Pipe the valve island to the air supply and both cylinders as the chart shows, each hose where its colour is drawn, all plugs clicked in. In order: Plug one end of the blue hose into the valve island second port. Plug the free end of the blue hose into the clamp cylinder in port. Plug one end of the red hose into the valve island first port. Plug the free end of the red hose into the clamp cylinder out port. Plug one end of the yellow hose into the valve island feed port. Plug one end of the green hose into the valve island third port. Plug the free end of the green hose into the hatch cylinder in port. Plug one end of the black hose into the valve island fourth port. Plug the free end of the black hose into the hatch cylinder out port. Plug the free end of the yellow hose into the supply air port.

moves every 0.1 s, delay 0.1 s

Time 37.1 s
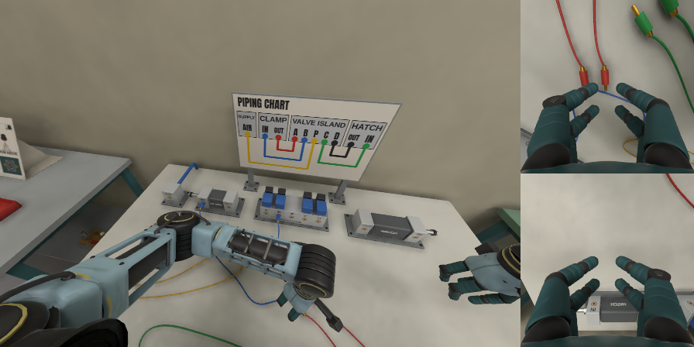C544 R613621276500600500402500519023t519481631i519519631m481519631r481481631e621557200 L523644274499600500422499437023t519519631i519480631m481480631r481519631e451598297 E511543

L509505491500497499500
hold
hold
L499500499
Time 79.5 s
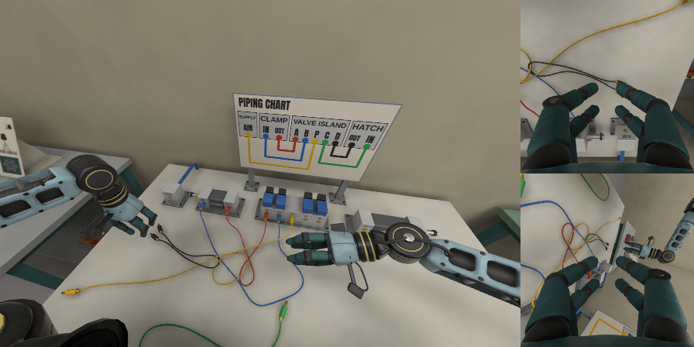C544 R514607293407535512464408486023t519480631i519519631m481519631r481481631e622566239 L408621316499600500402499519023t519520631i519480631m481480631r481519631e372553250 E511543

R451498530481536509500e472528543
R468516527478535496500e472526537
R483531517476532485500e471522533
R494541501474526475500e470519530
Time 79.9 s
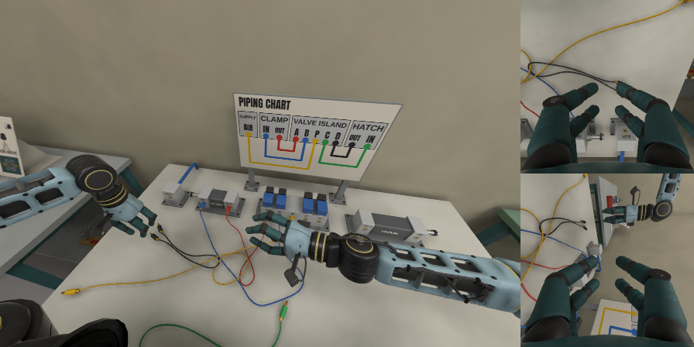C544 R494604305413525543480403516023t519480631i519519631m481519631r481481631e613574256 L408621316499600500402499519023t519520631i519480631m481480631r481519631e372553249 E511543

R502545483473518468500e470516528
R508545464473510464500e469514526
R514540450473501461500e469512524
R519532441474495461500e469510522
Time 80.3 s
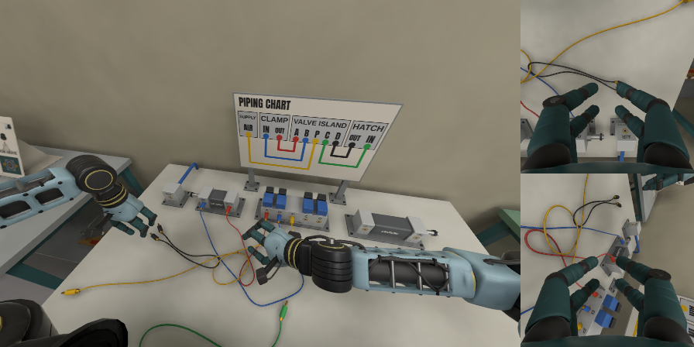C544 R494619302439563548460423550023t519480631i519519631m481519631r481481631e603581265 L408621316500600500402499519023t519520631i519480631m481480631r481519631e372553249 E511543

R524522439476489462500e470508520
R526512441478486465500e472507518
R527504446481484469500e475506515
R526498455484483473500e478505512
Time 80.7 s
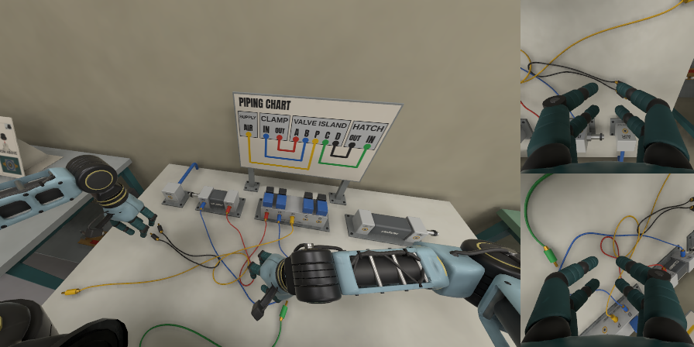C544 R502629282470593522430463561023t519480631i519519631m481519631r481481631e594584271 L408621316500600500402500519023t519520631i519480631m481480631r481519631e372553249 E511543

R524495464487485478500e481504509
R519494474490488483500e485503507
R513496483494492489500e489502505
R507498491497495493500e493501504
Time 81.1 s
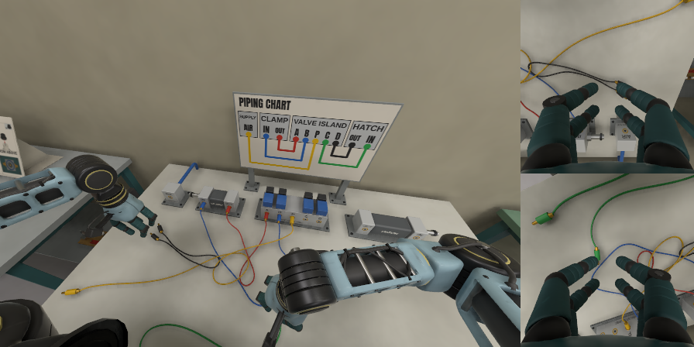C544 R510628269494600503414494551023t519480631i519519631m481519631r481481631e588585274 L408621316500600500402500519023t519520631i519480631m481480631r481519631e372553249 E511543

R504499496
hold
hold
hold
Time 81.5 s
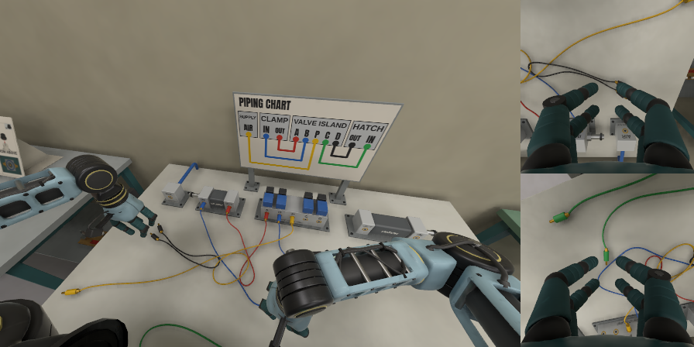C544 R512628267500600500412500547023t519480631i519519631m481519631r481481631e586586275 L408621316500600500402500519023t519520631i519480631m481480631r481519631e372553249 E511543

hold
R501509498
R501519498
R501533498
R501541499500500501500
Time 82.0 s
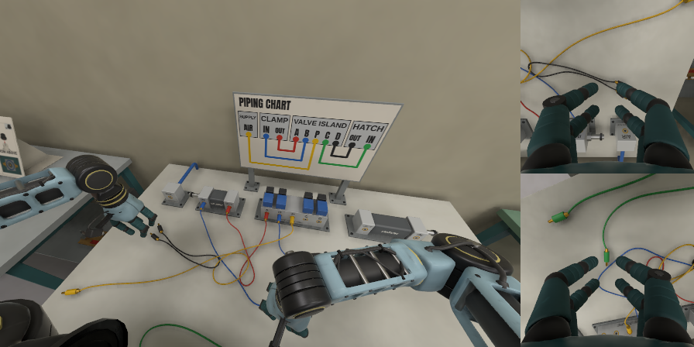C544 R512630266501600500412500547023t519480631i519519631m481519631r481481631e587587274 L408621316500600500402500519023t519520631i519480631m481480631r481519631e372553249 E511543

R501540499
R502533498
R501521498
R501511498
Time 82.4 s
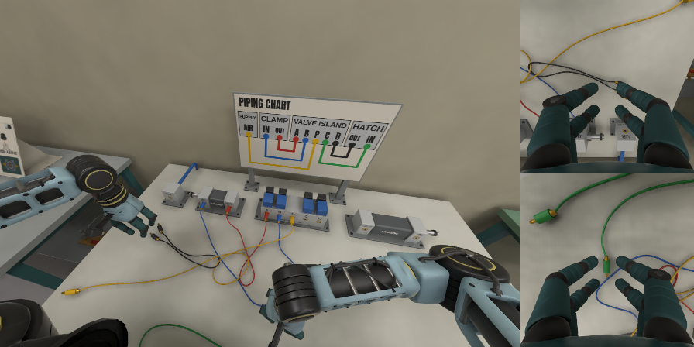C544 R512643266500600500412500547023t519480631i519519631m481519631r481481631e588591271 L408621316500600500402500519023t519520631i519480631m481480631r481519631e372553249 E511543

R501504499
hold
hold
hold
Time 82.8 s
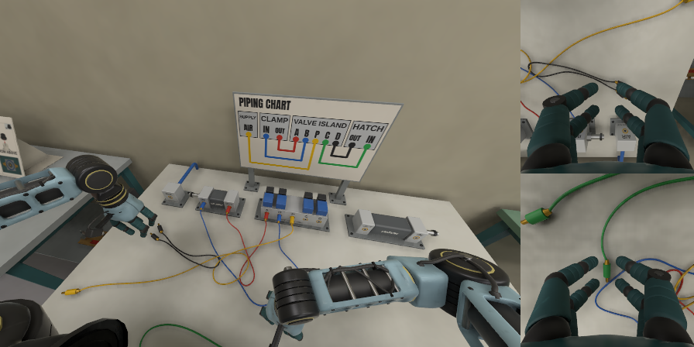C544 R512646266500600500412500547023t519480631i519519631m481519631r481481631e588592270 L408621316500600500402500519023t519520631i519480631m481480631r481519631e372553249 E511543

hold
R501505499500497500500
R502511498500494500500
R503518498500490500500
R504523498500488500500
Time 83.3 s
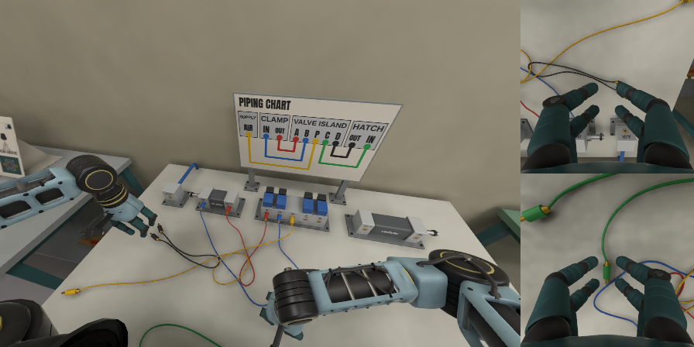C544 R512649266500600500410500543023t519480631i519519631m481519631r481481631e589592270 L408621316500600500402500519023t519520631i519480631m481480631r481519631e372553249 E511543

R503522499500490500500
R502519498
R501512499
hold
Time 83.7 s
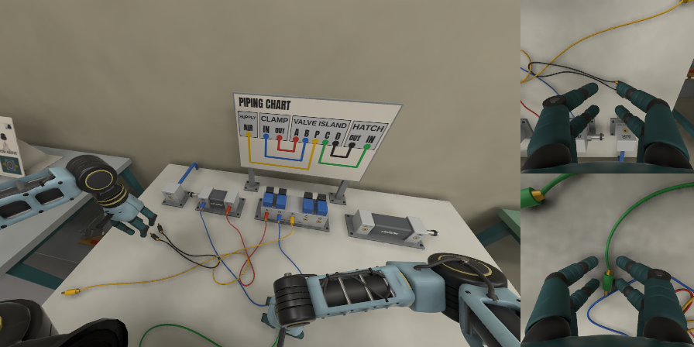C544 R513656266500600500406500533023t519480631i519519631m481519631r481481631e589593269 L408621316500600500402500519023t519520631i519480631m481480631r481519631e372553249 E511543

R501502499
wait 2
Rt500505500i500495500m500495500r500505500
hold
Rt500505500i500495500m500495500
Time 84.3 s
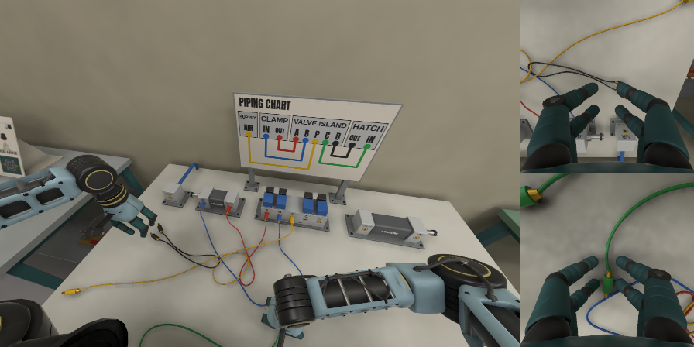C544 R513657266500600500406500533021t519481631i519519631m481519631r481481631e589594269 L408621316500600500402500519023t519520631i519480631m481480631r481519631e372553250 E511543

Rt500505500i500495500m500495500r500505500
Rt500505500i500495500m500495500r500505500
Rt500505500i500495500m500495500r500505500
Rt500505500i500495500m500500499r500500499
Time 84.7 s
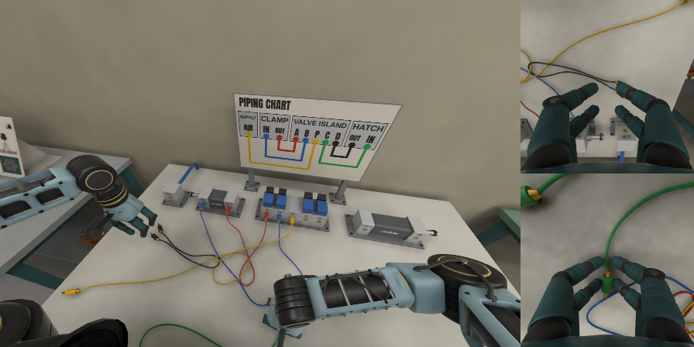C544 R513657266500600500406500533008t519488631i519513631m481514631r481485631e589594269 L408621316500600500402500519023t519520631i519480631m481480631r481519631e372553250 E511543

Rt500505500i500495500m500500499r500500499
Rt500505500i500495500
Rt500505500i500494500
Rt500506499
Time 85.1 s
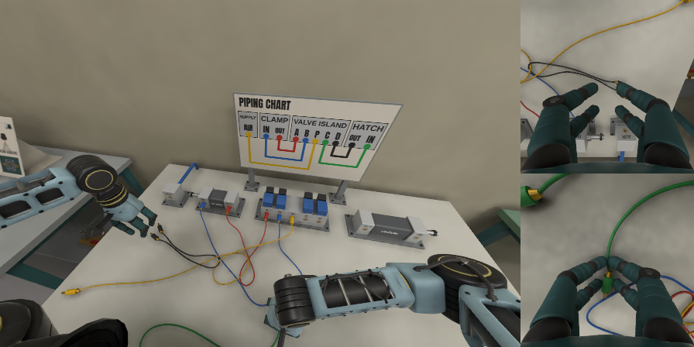C544 R513656266500600500406500533000t519493632i519509632m481515631r481485631e589594269 L408621316500600500402500519023t519520631i519480631m481480631r481519631e372553250 E511543

Rt500505499i500492499
Rt500509496i500488495m500491497r500509497
Rt500519490i500474485m500476489r500524489
Rt500527482i500462471m500464477r500535478
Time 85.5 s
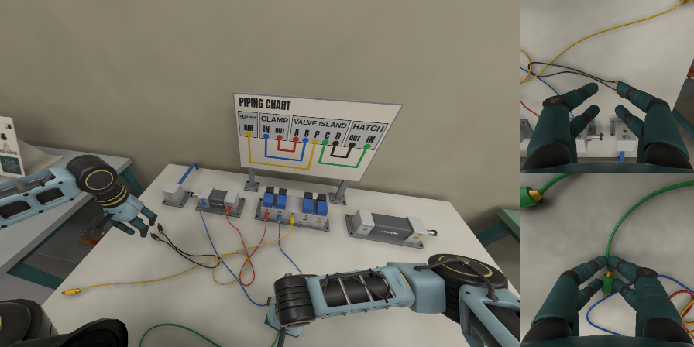C544 R513656266500600499406500533000t519493633i519508633m481514631r481486631e589593269 L408621316500600500402500519023t519520631i519480631m481480631r481519631e372553250 E511543

Rt500529480i500460468m500463474r500536475
R500496499i500461469m500463475
R500484499t500528481m500464475
R503470505500498500500
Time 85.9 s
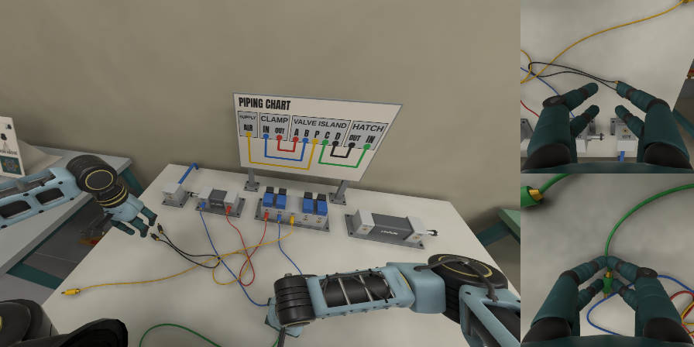C544 R513656266500600499406500533000t519494632i519506632m481512630r481488630e589593269 L408621316500600500402500519023t519520631i519480631m481480631r481519631e372553250 E511543

R510461516500496500500
R518465532500493500500r500535476
R526478549500492500500
R531490560500491500500
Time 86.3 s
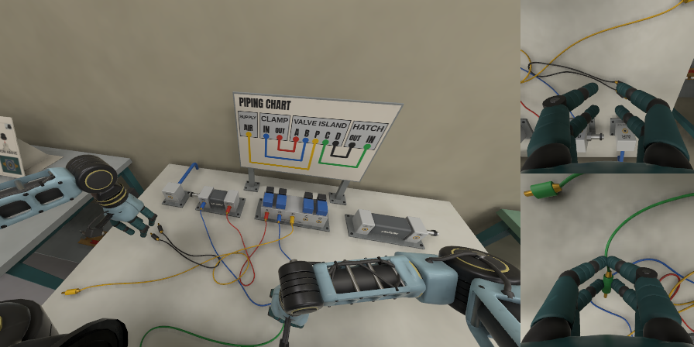C544 R516645271500600499404500529000t519494632i519506632m481512630r481488630e592588270 L408621316500600500402500519023t519520631i519480631m481480631r481519631e373553250 E511543

R533499566501491500500
R534502567501490500500e513481499
R534503567501490500500
R532503566501491500500
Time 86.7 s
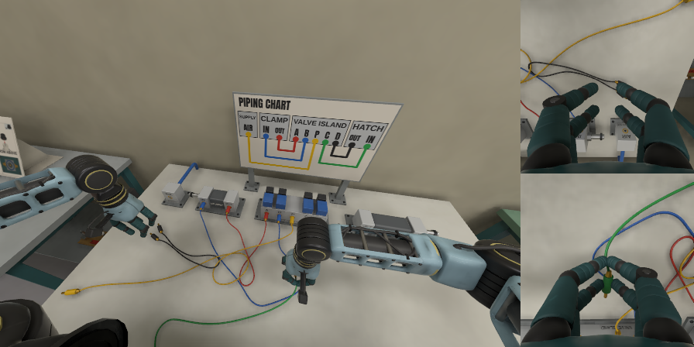C544 R526644292500600499402500519000t519494632i519506632m481512630r481488630e598581269 L408621316500600500402500519023t519520631i519480631m481480631r481519631e372553249 E511543

R529505563501492500500
R523506556501494500500
R516506546
R509505532
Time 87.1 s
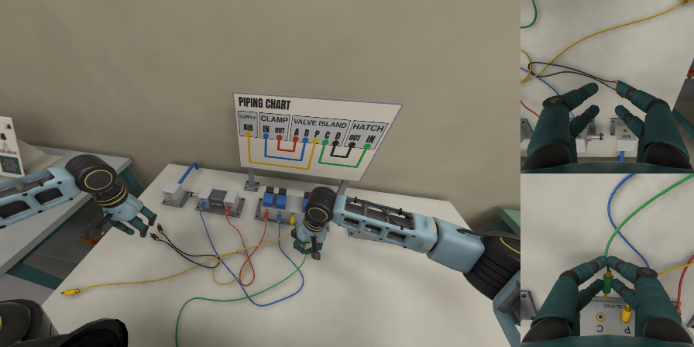C544 R536645314500600498400500509000t519494632i519506632m481512630r481488630e598578271 L408621316500600500402499519023t519520631i519480631m481480631r481519631e372553249 E511543

R505503518
R502502507
R501500502
hold
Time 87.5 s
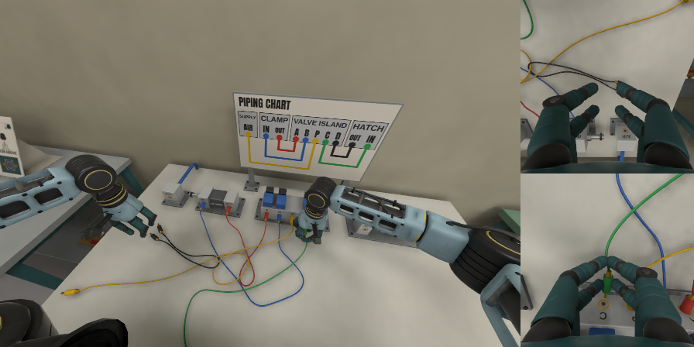C544 R538647323500600499400500508000t519494632i519506632m481512630r481488630e595578273 L408621316500600500402500519023t519520631i519480631m481480631r481519631e372553249 E511543

R501500499501500500500
hold
hold
hold
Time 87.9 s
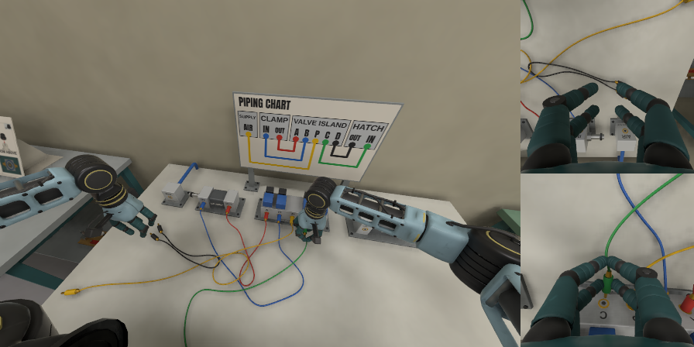C544 R538647323500600500400500508000t519494632i519506632m481512630r481488630e595578273 L408621316500600500402500519023t519520631i519480631m481480631r481519631e372553249 E511543

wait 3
Ri500462470
hold
hold
R502499501499500500500
R503499504498499500500
R504498507498499501500
R503498507498499501500
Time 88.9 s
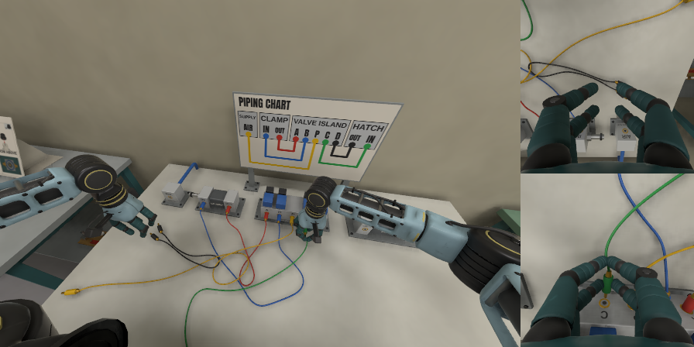C544 R539647324500600499400500507000t519494632i519506631m481512630r481488630e594578273 L408621316500600500402500519023t519520631i519480631m481480631r481519631e372553249 E511543

R503499506
R502499505
R502499504
R502499504
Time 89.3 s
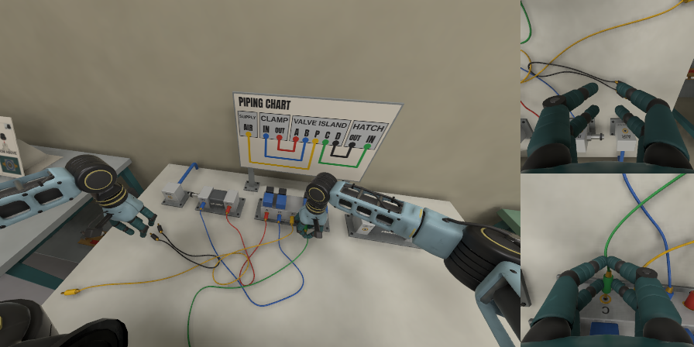C544 R540647326499600497400499506000t519495631i519505631m481512630r481488630e593578274 L408621316500600500402500519023t519520631i519480631m481480631r481519631e372553249 E511543

R502499505
R502499506
R503500507
R503500509
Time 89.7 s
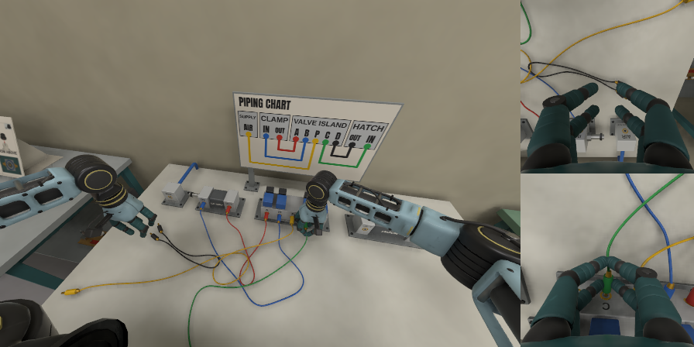C544 R540646328499600496400499506000t519495631i519505631m481512630r481488630e592578275 L408621316500600500402500519023t519520631i519480631m481480631r481519631e372553249 E511543

R503500510
R504499511
hold
R503500507 L501500501
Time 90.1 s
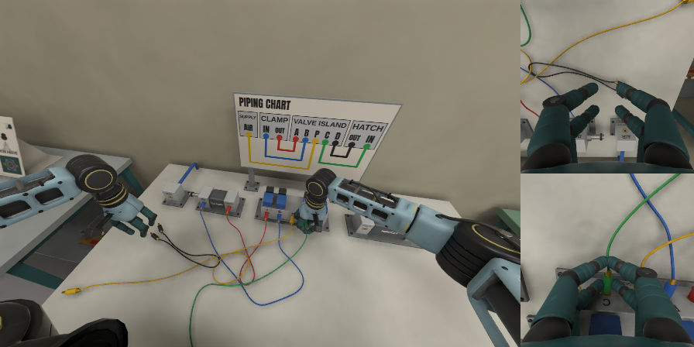C544 R541647331499600496400499506000t519495631i519505631m481512630r481488630e591578277 L408621316500600500402500519023t519520631i519480631m481480631r481519631e373553250 E511543

R502500502
R501500499
R501500497
R501500496
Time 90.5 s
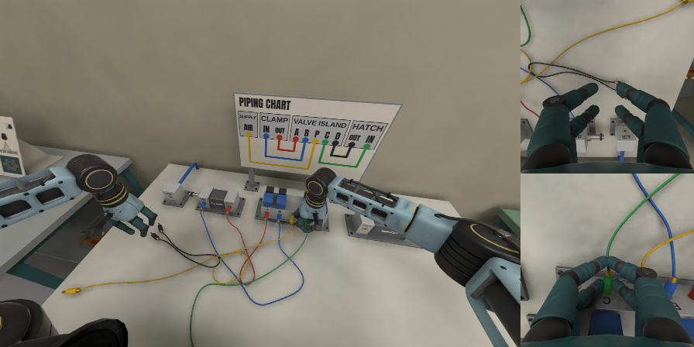C544 R541647332499600496400499506000t519495631i519505631m481512630r481488630e591578277 L408621316500600500402500519023t519520631i519480631m481480631r481519631e373553250 E511543

hold
hold
R501499497
hold
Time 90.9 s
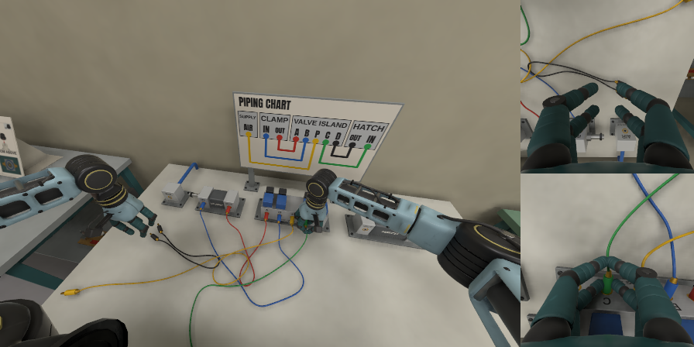C544 R541647330499600497400499507000t519495631i519505631m481512630r481488630e591578275 L408621316500600500402500519023t519520631i519480631m481480631r481519631e372553249 E511543

hold
R501499498t500524485i500467475m500467478r500532479
R501500499t500509493i500483489m500481490r500518491
Rt500492499i500506498m500500499r500499499
Rt500486500i500514500m500507501r500492501
Rt500486501i500516501m500507501r500492501
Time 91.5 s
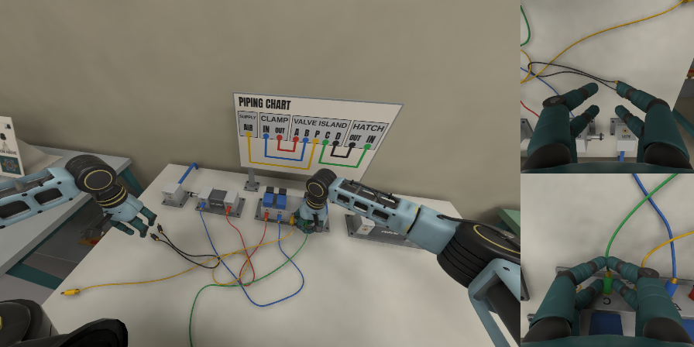C544 R541647331499600497400499507000t519491630i519507630m481514630r481487630e591578276 L408621316500600500402500519023t519520631i519480631m481480631r481519631e372553249 E511543

R501498499t500491501m500507501r500493501
R501491498t500497500i500505500m500503500r500497500e502493501
R500482495i500501500r500499500
R499472488t500501500i500499500m500499500
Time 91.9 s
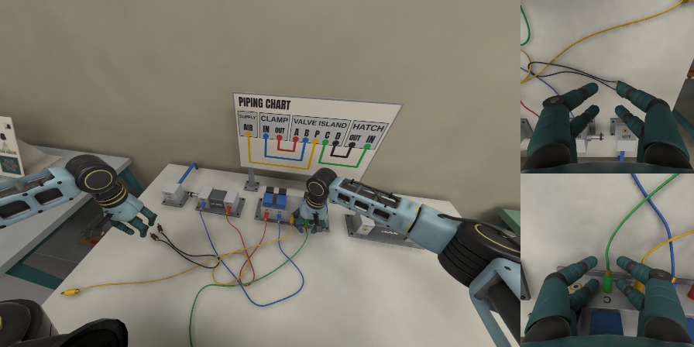C544 R541645330499600497400499507025t519480631i519520631m481520631r481480631e591577276 L408621316500600500402500519023t519520631i519480631m481480631r481519631e372553249 E511543

R498467480
R495472470
R494481462
R494489463
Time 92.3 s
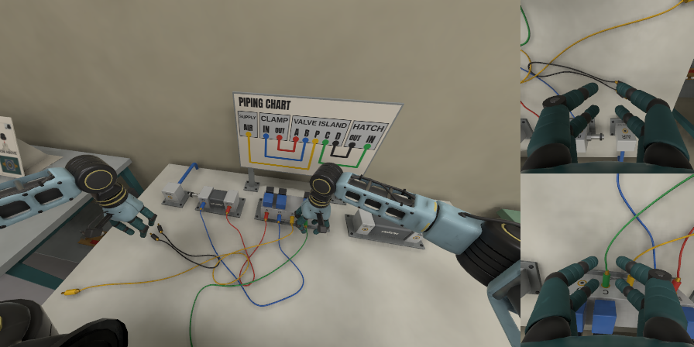C544 R539636323499600497400499507023t519480631i519520631m481519631r481480631e596573274 L408621316500600500402500519023t519520631i519480631m481480631r481519631e372553249 E511543

R495494469
R497497479
R498499488
hold
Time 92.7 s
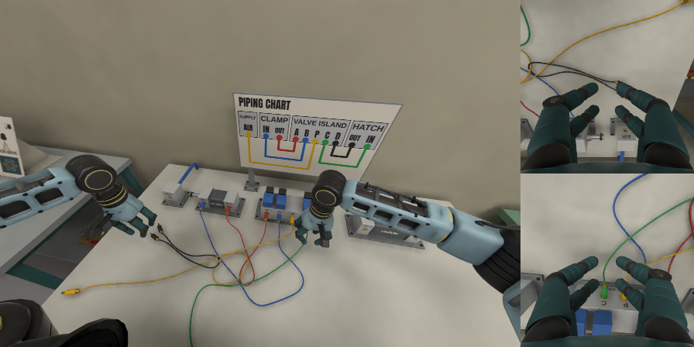C544 R537634314499600497400499507023t519480631i519519631m481519631r481480631e600573271 L408621316500600500402500519023t519520631i519480631m481480631r481519631e372553249 E511543

hold
hold
B499499501
B495494507
B486484519
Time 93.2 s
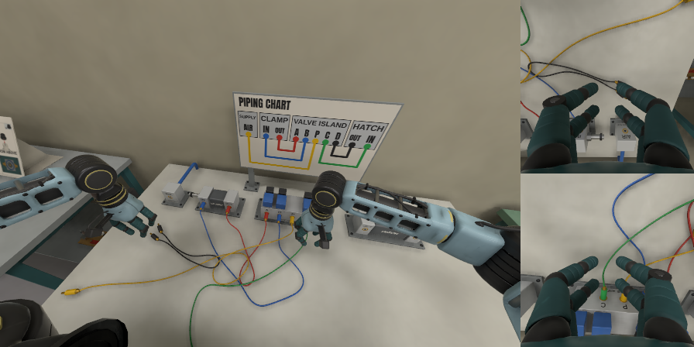C544 R537634313499600497400499507023t519480631i519519631m481519631r481480631e600573271 L408621316500600500402500519023t519520631i519480631m481480631r481519631e372553249 E511543

L502498497500500500500 B477473533
L503496494 B470463544
B465457551
B462454554
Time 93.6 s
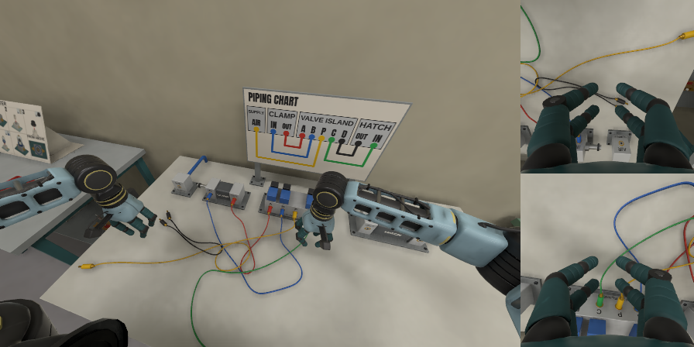C544 R538634312499600497400499507023t519480631i519519631m481519631r481480631e602573269 L409621315500600500402500519023t519520631i519480631m481480631r481519631e373552247 E511543

B463455553
B468460548
B474468538
B482478526
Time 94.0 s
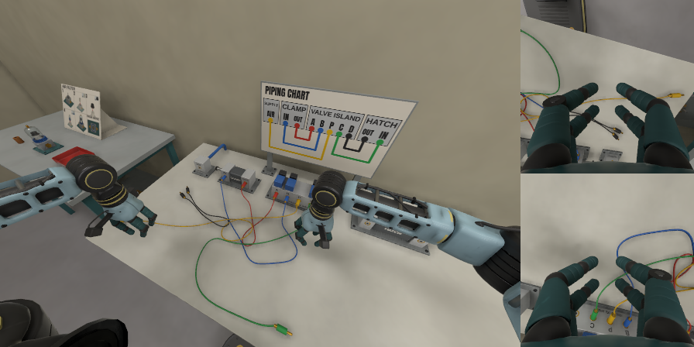C544 R537634314499600497400499507023t519480631i519519631m481519631r481480631e600573272 L408621317500600500402500519023t519520631i519480631m481480631r481519631e372553251 E511543

B491490513
hold
hold
hold
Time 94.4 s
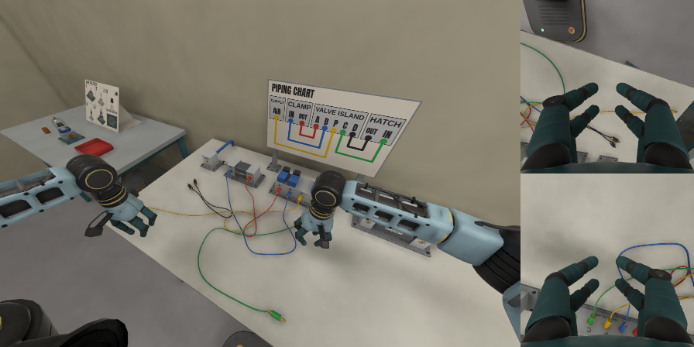C544 R537634314499600497400499507023t519480631i519519631m481519631r481480631e599573272 L407621316500600500402500519023t519520631i519480631m481480631r481519631e371553251 E511543

hold
hold
hold
hold
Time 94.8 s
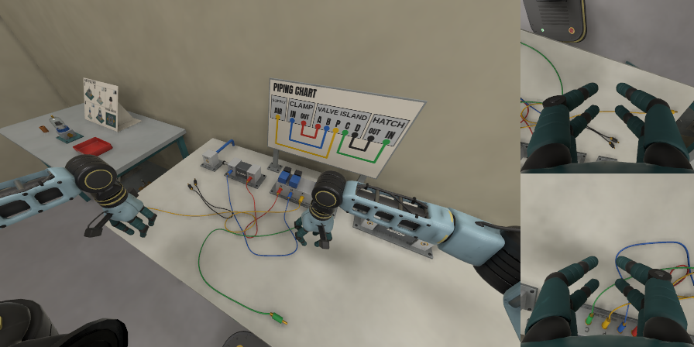C544 R537634313499600497400499507023t519480631i519519631m481519631r481480631e600573271 L408621316500600500402500519023t519520631i519480631m481480631r481519631e372553249 E511543

hold
hold
hold
hold
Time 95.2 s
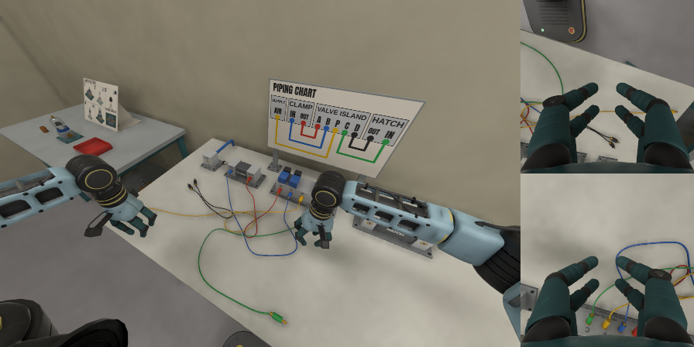C544 R537634313499600497400499507023t519480631i519519631m481519631r481480631e600573271 L408621316500600500402500519023t519520631i519480631m481480631r481519631e372553249 E511543

R497501493500506500500
R492502486500514500500
R485504478500524500500
R480505471500532500500
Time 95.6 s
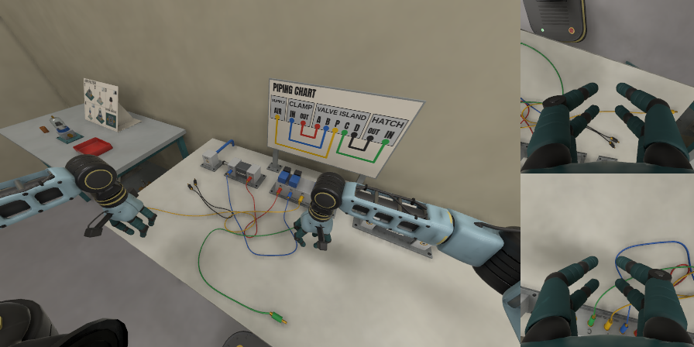C544 R536634312499600497401499513023t519480631i519519631m481519631r481480631e600574271 L408621316500600500402500519023t519520631i519480631m481480631r481519631e372553249 E511543

R477506466500537500500
R475507464499540500500
R475507464499542500500
R475508464499543499500
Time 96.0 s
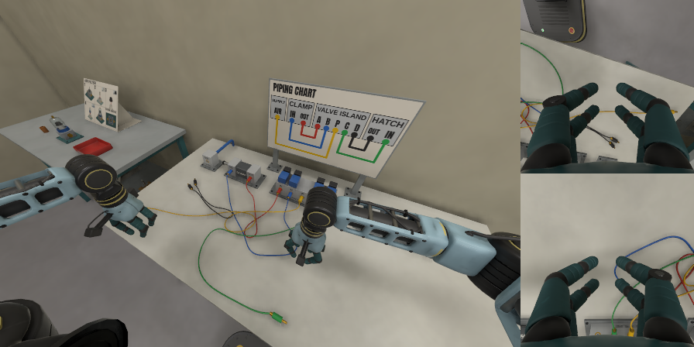C544 R528636302498600498414500551023t519480631i519519631m481519631r481480631e599578270 L408621316500600500402500519023t519520631i519480631m481480631r481519631e372553249 E511543

R476508464500543499500e488516502
R476508465500543500500
R477507466500543500500
R478508466500543500500
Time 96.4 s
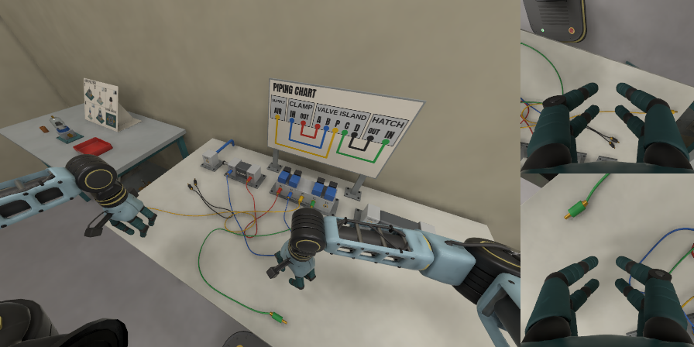C544 R520639290499600499450501587023t519480631i519519631m481519631r481480631e594584271 L408621316500600500402500519023t519520631i519480631m481480631r481519631e372553249 E511543

R479509466500542499500
R480510467500542499500
R482510469500540499500
R484510471500538500500
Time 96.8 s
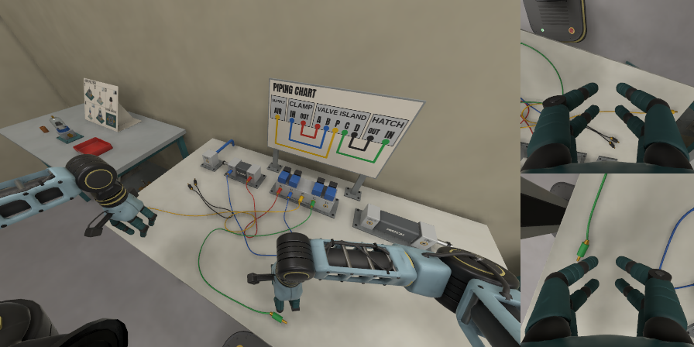C544 R512642279499600499498501600023t519480631i519519631m481519631r481480631e588592270 L408621316500600500402500519023t519520631i519480631m481480631r481519631e372553249 E511543

R487509476500532500500e486518493
R491508481500525500500
R494506488500515500500
R497503493500508500500
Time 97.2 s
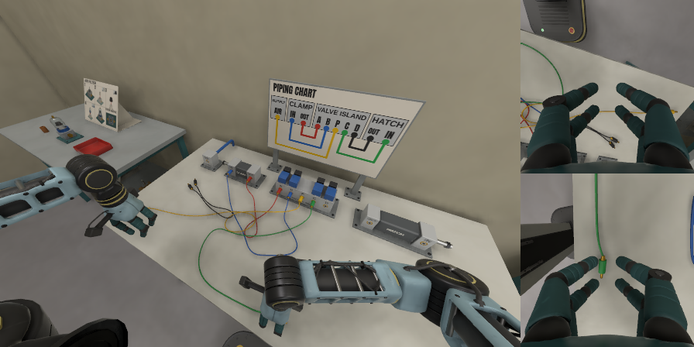C544 R507646271500600500537500593023t519480631i519519631m481519631r481480631e583599268 L408621316500600500402500519023t519520631i519480631m481480631r481519631e373553250 E511543

hold
R501500498
hold
hold
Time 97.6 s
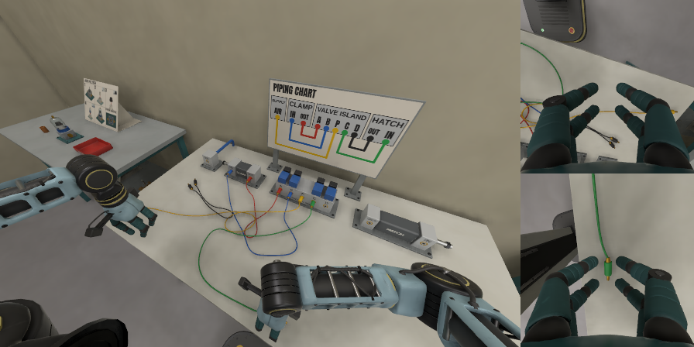C544 R506646269500600500544500590023t519480631i519519631m481519631r481480631e582600267 L408621316500600500402500519023t519520631i519480631m481480631r481519631e373553250 E511543

hold
R500505499500497500500
R499510499500493500500
R499518498500488500500
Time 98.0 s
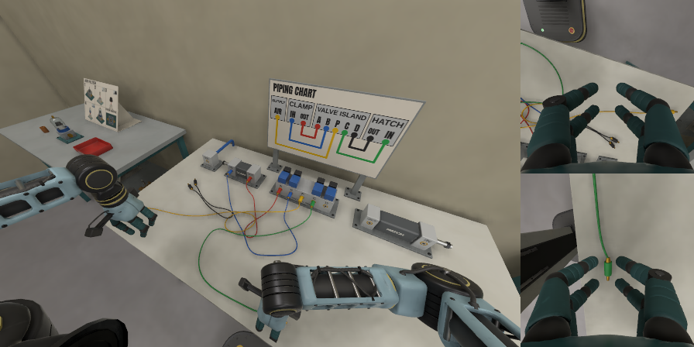C544 R506647269500600500542500591023t519480631i519519631m481519631r481480631e582600267 L408621316500600500402500519023t519520631i519480631m481480631r481519631e372553250 E511543

R499522498501486500500
R500522498501489500500
R500519498
R500512499
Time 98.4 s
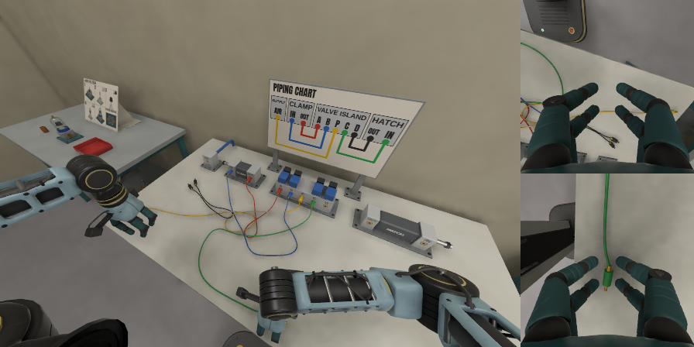C544 R506654269501600500529500596023t519480631i519519631m481519631r481480631e582601267 L408621316500600500402500519023t519520631i519480631m481480631r481519631e372553250 E511543

R501506499
R501502499
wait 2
Rt500505500i500496500m500495500r500504500
hold
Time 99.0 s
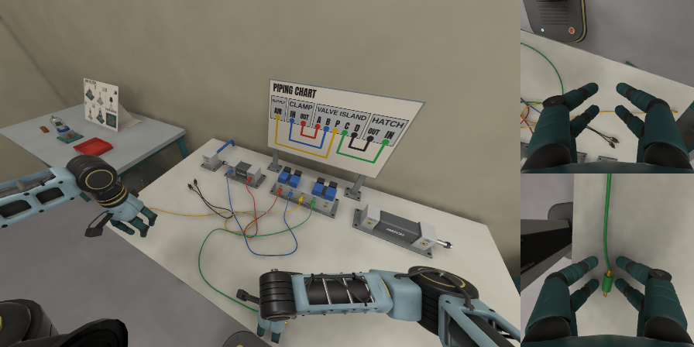C544 R506657269500600500528500596023t519480631i519519631m481519631r481480631e582602266 L408621316500600500402500519023t519520631i519480631m481480631r481519631e373553250 E511543

Rt500505500i500496500m500495500r500504500
Rt500505500i500496500m500495500r500504500
Rt500505500i500496500m500495500r500504500
Rt500505500i500496500m500495500r500504500
